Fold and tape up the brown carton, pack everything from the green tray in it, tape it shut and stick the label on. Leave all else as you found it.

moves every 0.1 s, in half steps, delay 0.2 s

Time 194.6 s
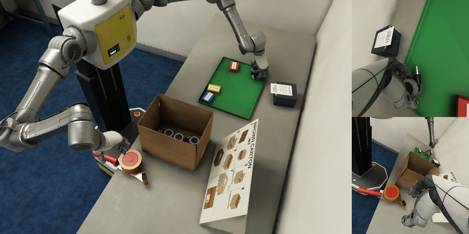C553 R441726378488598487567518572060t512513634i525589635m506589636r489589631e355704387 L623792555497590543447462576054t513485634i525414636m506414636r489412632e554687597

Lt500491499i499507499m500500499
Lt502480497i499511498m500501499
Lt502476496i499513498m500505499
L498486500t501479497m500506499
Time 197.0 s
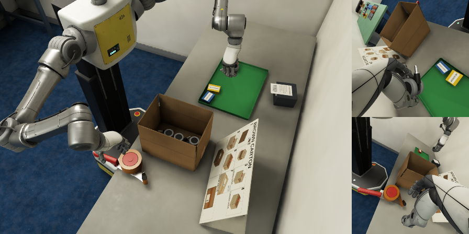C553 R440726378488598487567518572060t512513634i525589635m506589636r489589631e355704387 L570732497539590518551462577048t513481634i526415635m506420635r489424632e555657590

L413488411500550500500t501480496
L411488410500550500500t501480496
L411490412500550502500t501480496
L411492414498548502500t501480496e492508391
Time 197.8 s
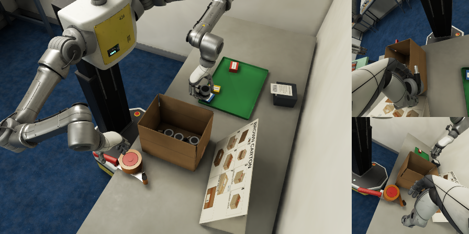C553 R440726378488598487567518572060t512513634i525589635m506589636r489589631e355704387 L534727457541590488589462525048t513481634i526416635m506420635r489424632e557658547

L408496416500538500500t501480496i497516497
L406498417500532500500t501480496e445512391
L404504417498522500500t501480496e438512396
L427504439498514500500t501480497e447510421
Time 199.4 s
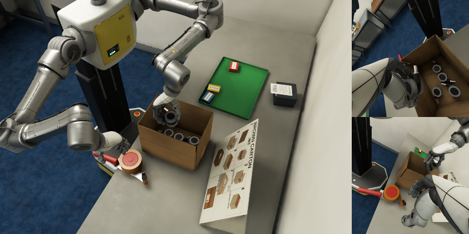C553 R440726378488598487567517572060t512513634i525589635m506589636r489589631e355704387 L496728421531590471591463481048t513482634i525416635m506420635r489424632e539662506

L498544502t500480496
L500586500500498500500t500480496
Re504504499 L500606500t500480496e496564489
L500608502t500480496e492562489
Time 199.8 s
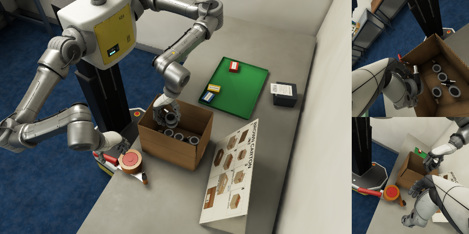C553 R440726378488598487567517572060t512513634i525589635m506589636r489589631e355704387 L496732421531590471591463481048t513482634i525416635m506420635r489424632e539664506

L499606504t500480496e493566493
L497606507t500480496e488572490
L497604505t500480496e487568495
L499598504t500480496e482566491
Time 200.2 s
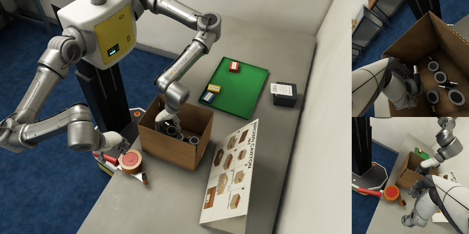C553 R440726378488598487567517572060t512513634i525589635m506589636r489589631e355704387 L497756420531591471591463482048t513482634i525416635m506420635r489424632e538678504

L499586504t500480496e482558493
L500568502t500480496e482546493
L499552504t499480496m501506498
L499538504t499480496
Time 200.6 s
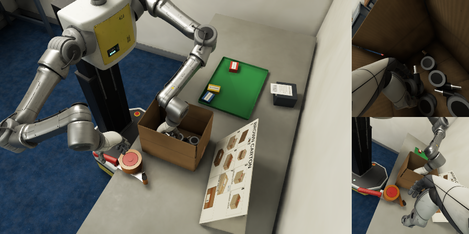C553 R440726378488598487567517572060t512513634i525589635m506589636r489589631e355704387 L496778421531591472591463482048t513482634i525416635m506420635r489424632e535692502

L499532504t499480496
L498524502t499480497
L500514502t499480497i498515498
Lt499480497
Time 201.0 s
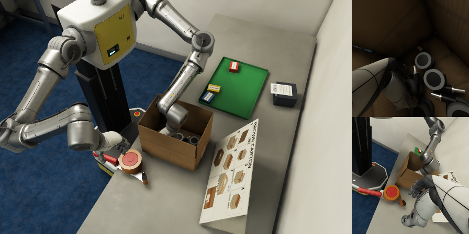C553 R440726378488598487567517572060t512513634i525589635m506589636r489589631e355704387 L496788421531591471591463482048t513482634i525416635m507420635r489424632e532699502

Lt499479496
Lt499480496
Lt499480496
Lt499480496
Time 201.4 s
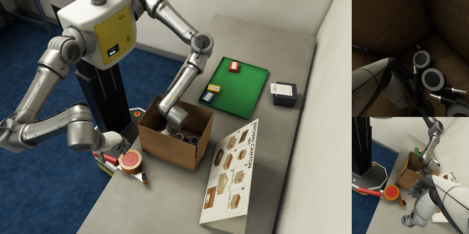C553 R440726378488598487567517572060t512513634i525589635m506589636r489589631e355704387 L496791421531591471591463482048t513482634i525415636m507420635r489424632e532700502

L499496504t499480496
Lt499480496i498516497
Lt499480496
Lt499480496
Lt499480496
Lt499480496
Lt499490498i499508499m500503499
L501496504t500499500i500500501m500500501
L501494504t500501500i500499500m500499500r500499500
L498492502m500499500
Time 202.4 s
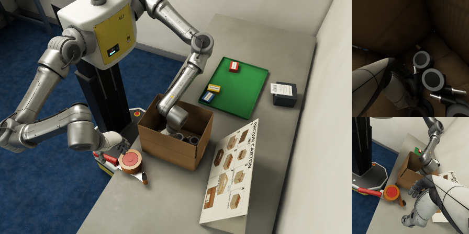C553 R440726378488598487567517572060t512513634i525589635m506589636r489589631e355704387 L496790421531591471591463482048t513482634i526415636m507420635r489424632e532700502

L498476502t500501500i500500499m500499499r500498500
L500452502t500501500m500498500r500498500
L501426504t499505500i499496500m500494500r500495500e515452501
L499402504t499509500i499492500m500489500r500489500e516436499
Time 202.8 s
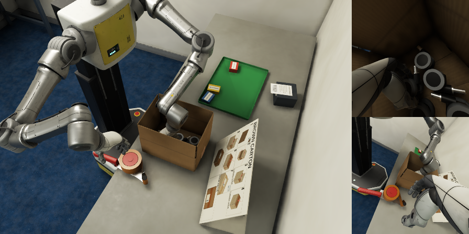C553 R440726378488598487567517572060t512513634i525589635m506589636r489589631e355704387 L496787421531591471591463482052t513484634i526413635m507419635r489423632e532699502

L498384502t498510500i499491500m500489501r500486500e517432505
L500374502500500500500t499505500i499495500r500488499e513426502
L503368505500498500500t500501500i500501500m500498500e514422507
L507370515500492502500t500498500e516426517
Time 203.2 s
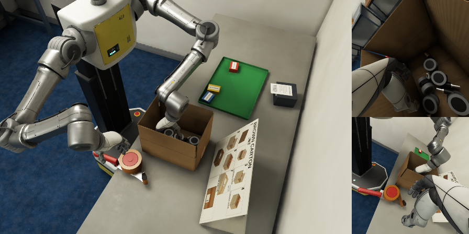C553 R440726378488598487567517572060t512513634i525589635m506589636r489589631e355704387 L496765421531590471591463482072t511493634i525404635m507407635r489410632e537686503

L520386537501484506500e528434537
L540410567502474508500i500501500
L557432593502466510500
L564450607502462512500
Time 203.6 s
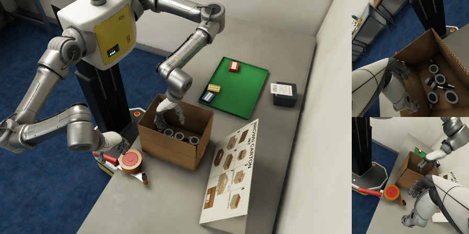C553 R440726378488598487567517572060t512513634i525589635m506589636r489589631e355704387 L499739426531591473593465490070t512492634i525406635m507406635r489405631e542669509

L567462609502460512500e549476623
L569470609502458512500e540478631
L569476609503458514500e529482633
L571484610503456514500
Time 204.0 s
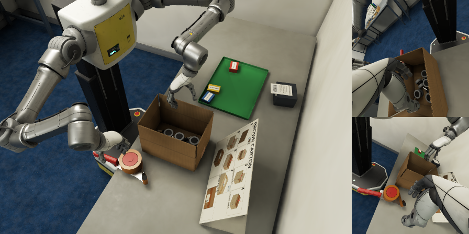C553 R441726378488598487567517572060t512513634i525589635m506589636r489589631e355704387 L513729449530594482595472517070t512492634i525406635m507406635r489405631e554662535

L575494609503454514500
L575508609503452514500
L569528609503454514500e489504629
L564546605502454512500
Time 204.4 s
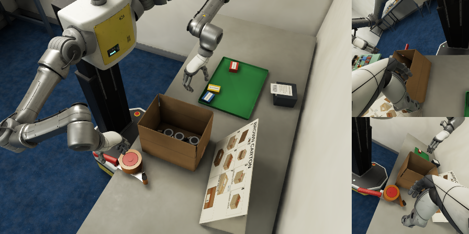C553 R440726378488598487567517572060t512513634i525589635m506589636r489589631e355704387 L529726473525597492586482547070t512492634i525406635m507406635r489405631e559659566

L557560599502456512500
L552572596502456512500
L549580592502458512500
L544586589502460512500
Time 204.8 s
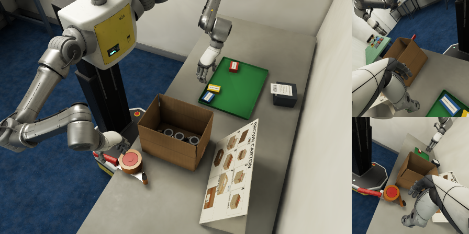C553 R440726378488598487567517572060t512513634i525589635m506589636r489589631e355704387 L542737495516599501567489574070t512492634i525406635m507406635r489405631e555661593

L541590584502464510500e478520553
L536596578502466508500e480522545
L530604569501472506500e487534529
L524612558501480504500e498546509
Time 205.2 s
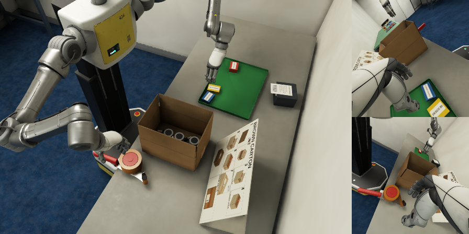C553 R440726378488598487567517572060t512513634i525589635m506589636r489589631e355704387 L551757514506600505543492590070t512492634i525406635m507406635r489405631e549666609

L518586537500488502500
L506542517
L499508504
hold
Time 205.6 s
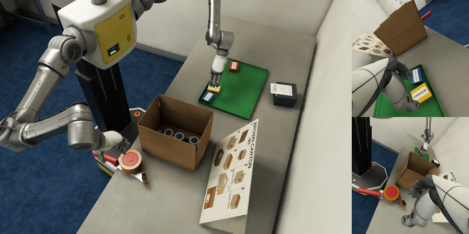C553 R441726378488598487567517572060t512513634i525589635m506589636r489589631e355704387 L556776524501600507531493595070t512492634i525406635m507406635r489405631e547674613

hold
hold
hold
L500500500
hold
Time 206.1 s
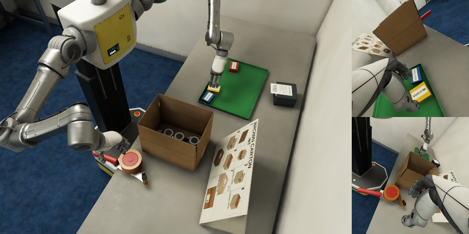C553 R440726378488598487567517572060t512513634i525589635m506589636r489589631e355704387 L556778525502600507530493595070t512492634i525406635m507406635r489405631e547675614

hold
hold
L498532498506498499500
L498562498509498496500
L498564498507500496500
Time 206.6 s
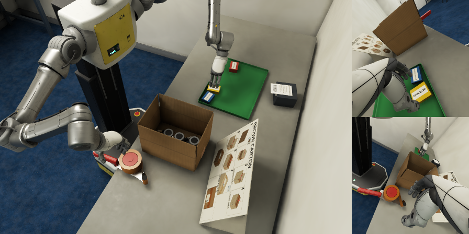C553 R440726378488598487567517572060t512513634i525589635m506589636r489589631e355704387 L556778524502600507530493595070t512492634i525406635m507406635r489405631e547675613

L498552500
L498542502
L499536506
L500538508
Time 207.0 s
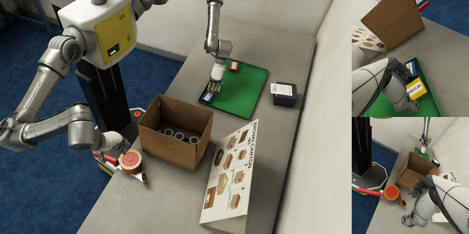C553 R441726378488598487567517572060t512513634i525589635m506589636r489589631e355704387 L556790524503599511530488595069t512492634i525407635m507407635r489405631e549683609

Li500496501m500496501
Li500494502m500494502
Li500492502m500493502
Lt500498500i500500502m500499502r500502500
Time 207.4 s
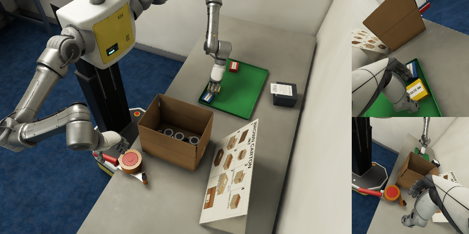C553 R439726378488599487567517572060t512513634i525589635m506589636r489589631e356704387 L556791523503600507530492595065t512492634i525411634m506411634r489405631e550684608

Lt501495500i500505501m500504501r500506500
Lt501491500i500508501m500507501r500509500
Lt502490500i500505501m500509501r500510500
Lt502489500i500504501m500504501r500510500
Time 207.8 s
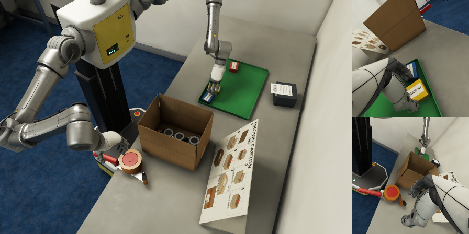C553 R440726378488598487567517572060t512513634i525589635m506589636r489589631e356704387 L556791522502600506530493595061t512490634i525414635m507413635r489408631e550684608

Lt501497500i500504501m500504501r500505500
Lt500497501m500504501r500504500
Lt500498501
Lt500497500
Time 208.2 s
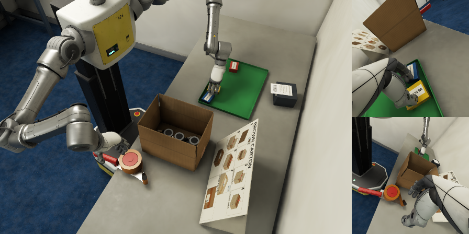C553 R440726378488599487567517572060t512513634i525589635m506589636r489589631e356704387 L555791521502600506530493595045t514478634i525417635m507417635r489420631e550685608

Lm500504500
hold
hold
L504530522t500497500i499502501
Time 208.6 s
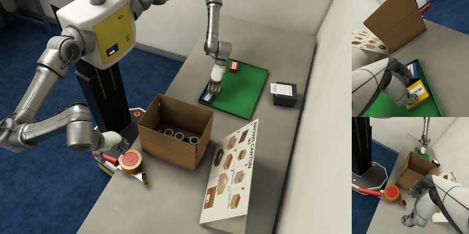C553 R440726378488598487567517572060t512513634i525589635m506589636r489589631e356704387 L555791522502600507530493595042t514476634i525416635m507421636r489422631e550685608

L504512522t501492498i499504500m499502499
L504486520t501488497i499507500m499504499
L502452510507504496500t500490497i500510499
L495414495504510497500t499508502i500504501m500498501
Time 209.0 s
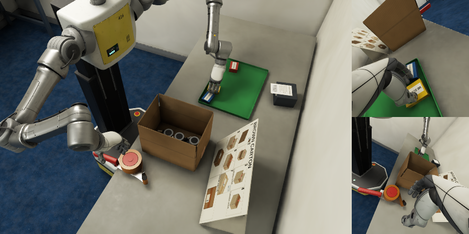C553 R440726378488598487567517572060t512513634i525589635m506589636r489589631e356704387 L556790523502600509529491595035t515471633i525416635m506423635r489422631e549684609

L480396473504522497500
L470394451502532500500e514452469
L464400432502540500500e524460446
L460408420502544502500
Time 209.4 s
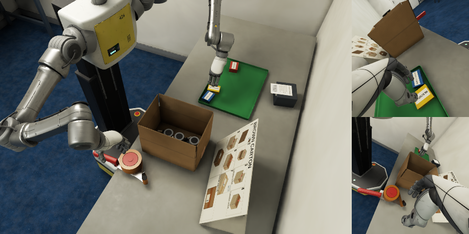C553 R440726378488598487567518572060t512513634i525589635m506589636r489589631e355704387 L554773520505599510540488591036t514475634i524422636m506423636r489422631e549675611

L454416413500548502500
L449422410500550502500
L449426408500550502500
L449434408500550500500e524488385
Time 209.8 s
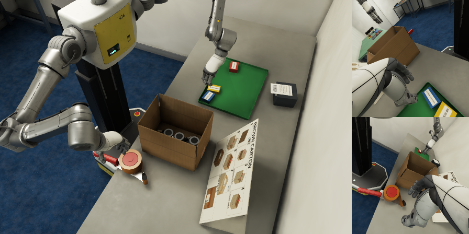C553 R441726378488598487567518572060t512513634i525589635m506589636r489589631e355704387 L545754503509599509568488572038t514476635i524423636m506422636r489422631e554669598

L449440408500550500500e517488380
L449442408498550502500e509494374
L447446409498550502500e501496373
L447450407500550500500e491496365
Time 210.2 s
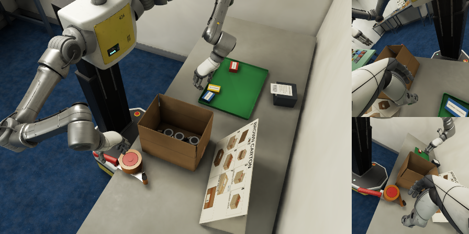C553 R440726378488598487567518572060t512513634i525589635m506589636r489589631e355704387 L535740482511599505590487541038t514476635i524423636m506422636r489422631e559666574

L444456403500548500500e480496361
L441458400500548500500e468496362
L437464400500546500500e456498360
L435472401498542500500e446504364
